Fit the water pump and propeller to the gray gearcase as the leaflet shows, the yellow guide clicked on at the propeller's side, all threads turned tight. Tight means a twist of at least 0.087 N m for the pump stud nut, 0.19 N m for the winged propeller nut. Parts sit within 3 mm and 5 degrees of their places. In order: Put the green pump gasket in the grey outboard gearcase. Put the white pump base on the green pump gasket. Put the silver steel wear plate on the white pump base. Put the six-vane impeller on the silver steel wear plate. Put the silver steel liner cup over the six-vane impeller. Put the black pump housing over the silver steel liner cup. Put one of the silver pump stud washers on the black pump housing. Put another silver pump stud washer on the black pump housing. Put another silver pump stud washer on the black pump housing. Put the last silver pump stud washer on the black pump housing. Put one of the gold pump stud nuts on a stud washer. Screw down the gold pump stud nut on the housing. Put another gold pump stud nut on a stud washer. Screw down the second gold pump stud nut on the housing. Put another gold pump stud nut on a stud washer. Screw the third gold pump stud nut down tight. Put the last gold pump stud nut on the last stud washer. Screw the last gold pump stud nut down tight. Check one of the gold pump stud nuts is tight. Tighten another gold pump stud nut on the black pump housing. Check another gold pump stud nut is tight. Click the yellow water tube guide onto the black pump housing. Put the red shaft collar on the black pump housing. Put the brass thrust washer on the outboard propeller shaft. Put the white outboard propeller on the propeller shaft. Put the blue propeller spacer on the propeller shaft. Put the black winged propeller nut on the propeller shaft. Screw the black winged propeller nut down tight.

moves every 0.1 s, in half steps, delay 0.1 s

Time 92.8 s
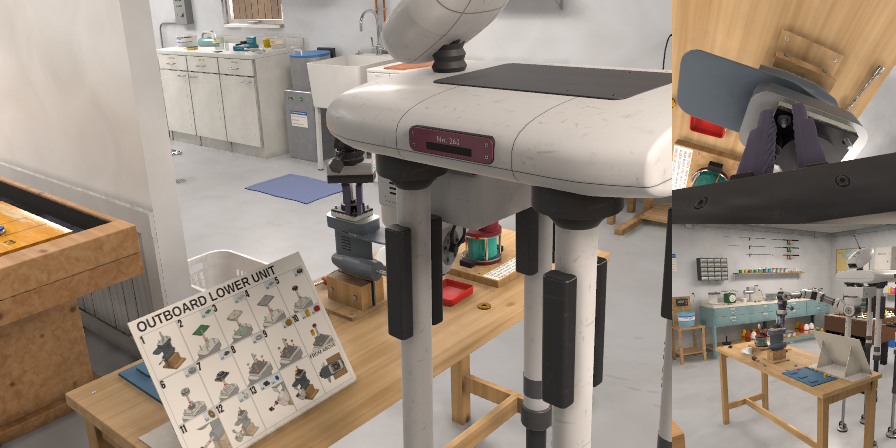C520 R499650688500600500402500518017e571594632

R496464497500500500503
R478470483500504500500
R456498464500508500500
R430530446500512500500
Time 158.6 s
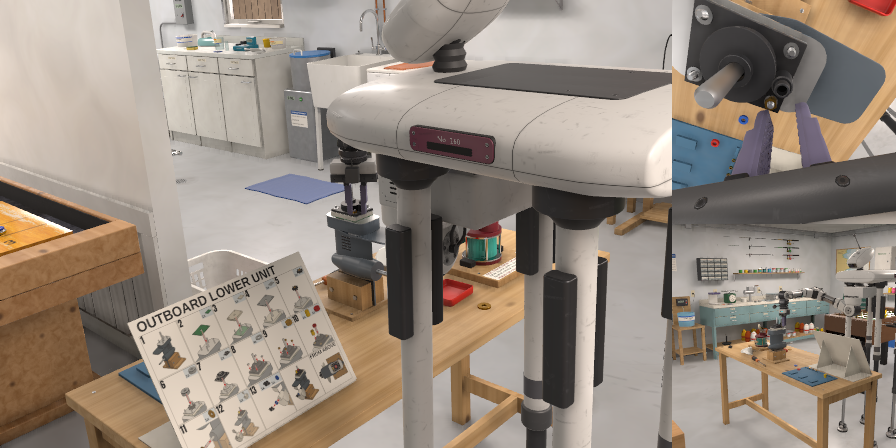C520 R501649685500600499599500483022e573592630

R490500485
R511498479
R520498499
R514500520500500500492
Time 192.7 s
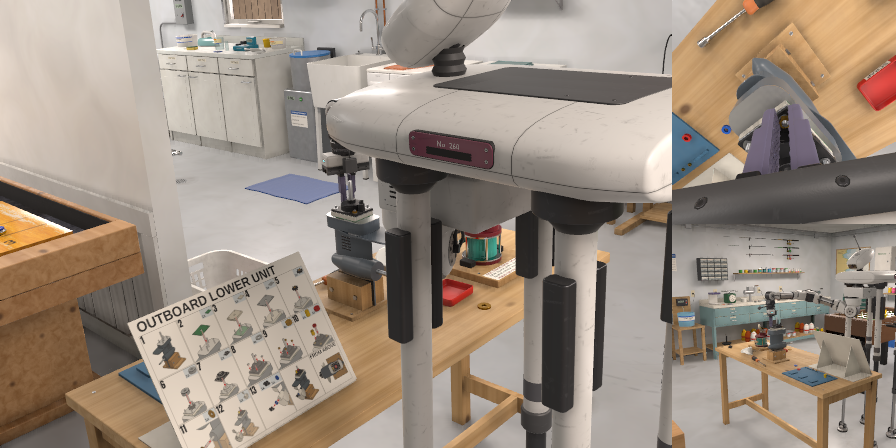C520 R495650710500600500595500531010e553596639

R504500501500558500500
R504500501500550500500
hold
hold
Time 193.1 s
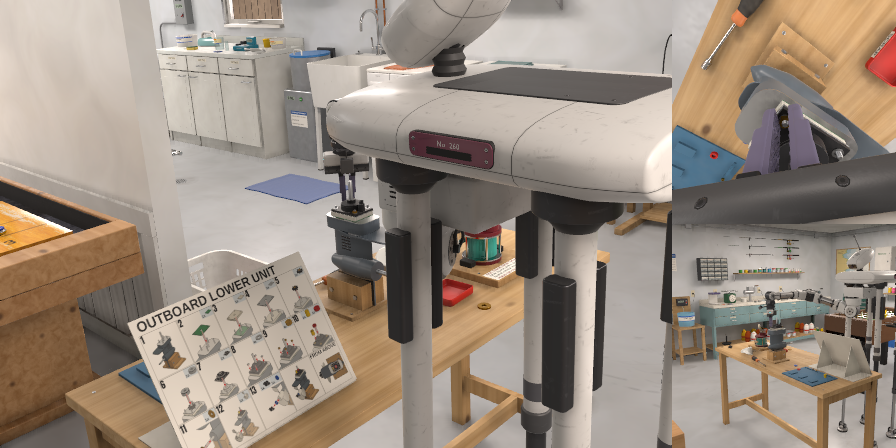C520 R496650710500600500600500504010e553595639

hold
R504500501500532498500
R504500501500558498500
R504500501500548498500
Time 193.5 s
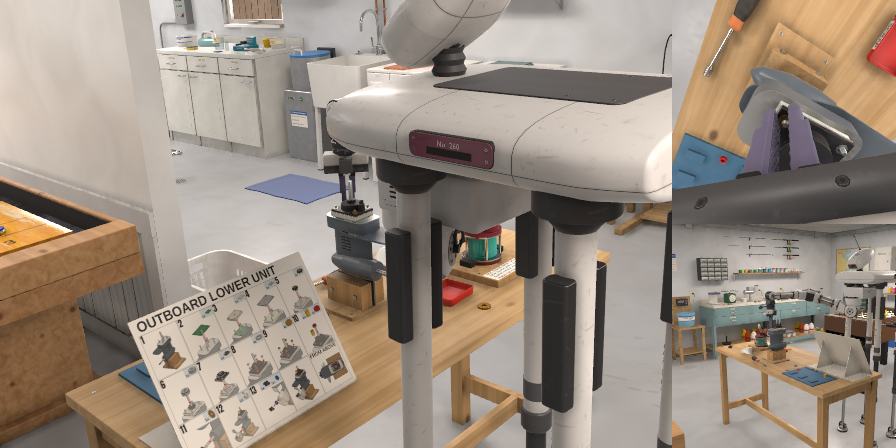C520 R496650710500600500600500491010e553595639

hold
R502500500500506500500
hold
hold
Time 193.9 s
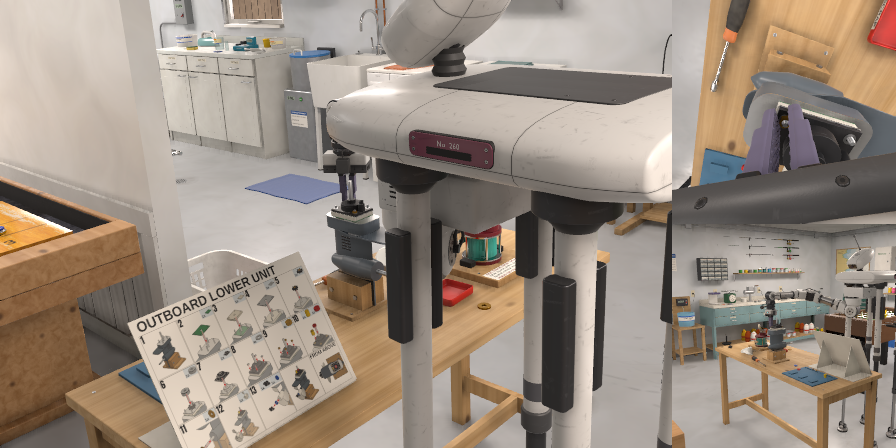C520 R496650710500600500597500476010e553594639

R502500500500500500510
R502500500500500500504
R502500500500494500500
R500500500500454498500
R498500500500412498500
R494500499500388500500
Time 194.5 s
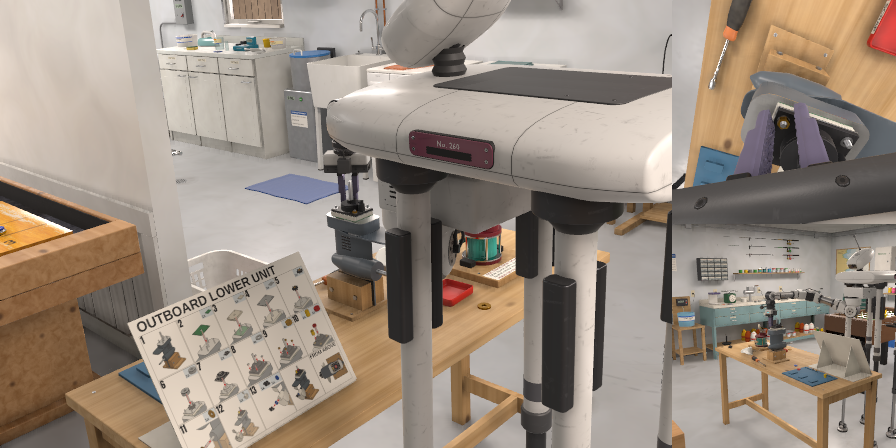C520 R497650710500600500599500488020e553595639

R494500499500390502480
R498502500500428500500
R502500500500470500500
hold
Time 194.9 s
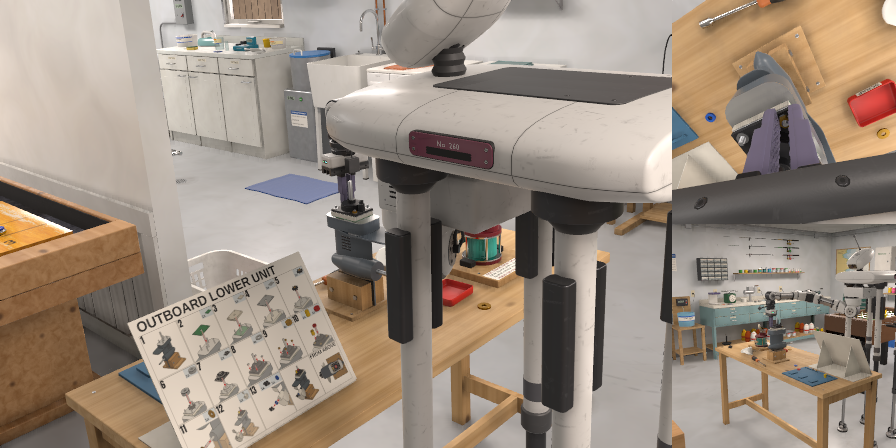C520 R495650709500600500584500554010e553597639

hold
hold
R504500501500532498500
R504500503500558498500
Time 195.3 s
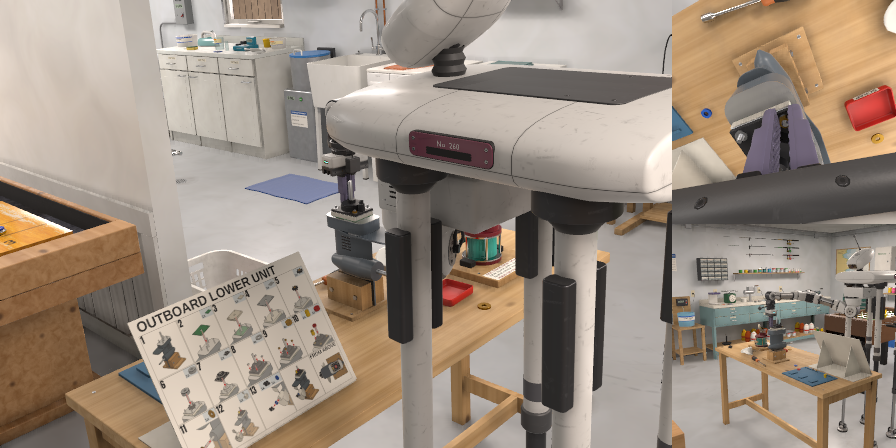C520 R495650709500600500583500555010e553597640

R504500503500548500500
R504500503500522500500
hold
hold
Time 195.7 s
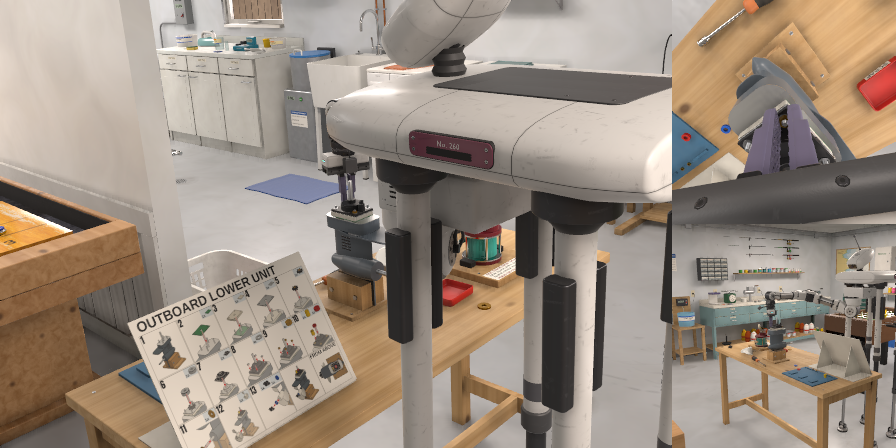C520 R495650710500600500595500532009e553597639

R504500501500534500500
R504500501500560500500
R504500501500548498500
R504500501500522498500
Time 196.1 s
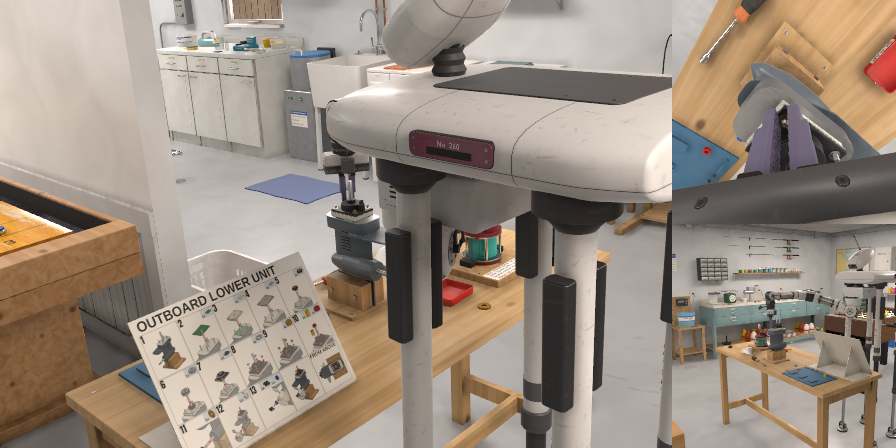C520 R496650710500600500600500508009e553596639

hold
hold
R504500501500532500500
R504500501500558500500
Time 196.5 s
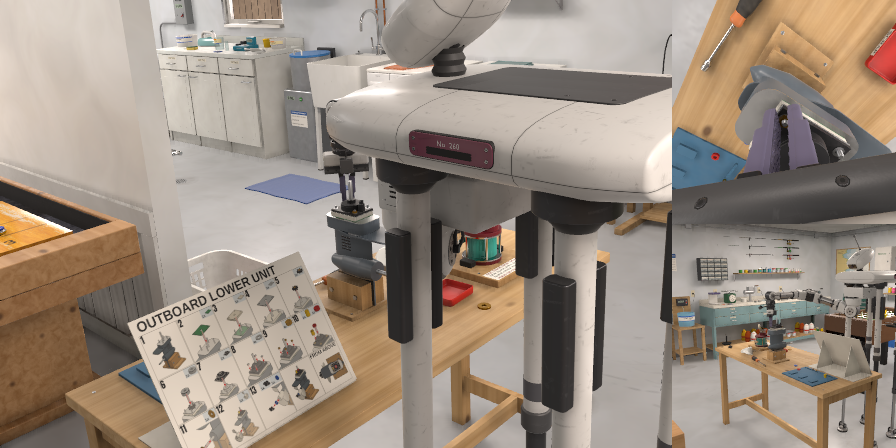C520 R496650710500600500600500502009e553595639

R504500501500548500500
R504500501500522498500
hold
hold
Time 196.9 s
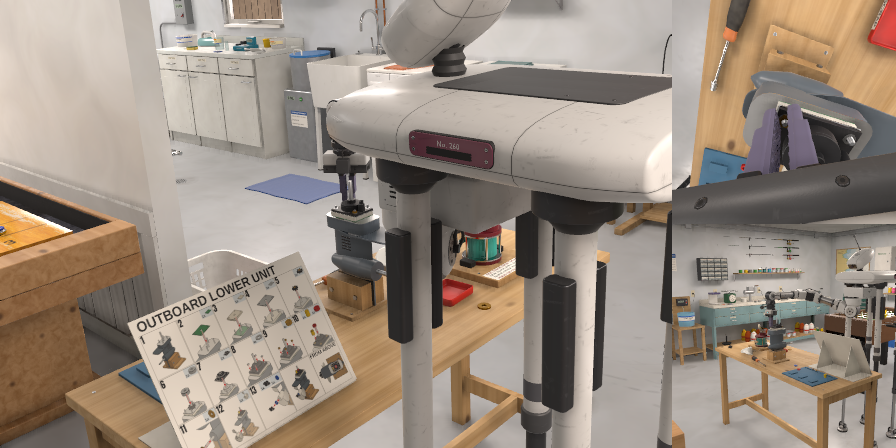C520 R496650710500600500597500477009e553594639

R502500502500502500510
R502500502500502500505
hold
hold
hold
